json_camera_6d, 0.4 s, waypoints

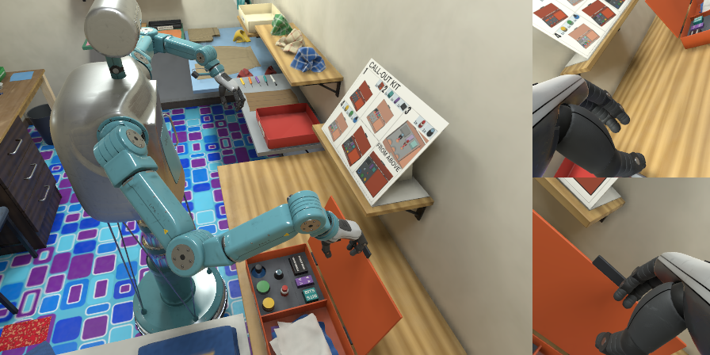R 185 184 835, 3 74 68, 97 -19 16, 44, tips 15 17 124, 21 76 125, 4 77 125. L -142 -292 1372, 6 82 57, -89 -22 41, 39, tips 15 -20 124, 21 -74 125, 4 -74 126. Base. Camera 1012, 0 -75 -66
{"right": {"position": [0.185, 0.184, 0.835], "rotation": [-0.250, -0.648, 0.719, 0.968, -0.192, 0.164], "gripper": 0.044, "thumb": [0.015, 0.017, 0.124], "index": [0.021, 0.076, 0.125], "middle": [0.004, 0.077, 0.125]}, "left": {"position": [-0.142, -0.292, 1.372], "rotation": [-0.460, 0.525, -0.716, -0.886, -0.220, 0.408], "gripper": 0.039, "thumb": [0.015, -0.020, 0.124], "index": [0.021, -0.074, 0.125], "middle": [0.004, -0.074, 0.126]}, "base": [0.000, 0.000, 0.000]}

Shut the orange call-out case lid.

{"right": {"position": [0.201, 0.153, 0.835], "rotation": [-0.256, -0.642, 0.722, 0.964, -0.221, 0.145], "gripper": 0.044, "thumb": [0.015, 0.017, 0.124], "index": [0.021, 0.076, 0.125], "middle": [0.004, 0.077, 0.125]}, "left": {"position": [-0.143, -0.291, 1.373], "rotation": [-0.474, 0.518, -0.712, -0.879, -0.231, 0.417], "gripper": 0.039, "thumb": [0.015, -0.020, 0.125], "index": [0.021, -0.074, 0.125], "middle": [0.004, -0.074, 0.126]}, "base": [0.000, 0.000, 0.000]}
